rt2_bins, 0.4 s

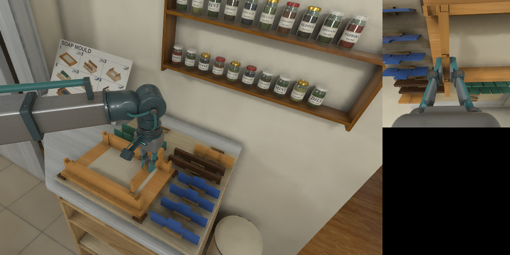R 539 -500 127, 0 0 -100, 0 100 0, 11. Camera 142 -755 639, 76 26 -60, 42 -90 13

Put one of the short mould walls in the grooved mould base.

0 128 128 105 128 127 128 255
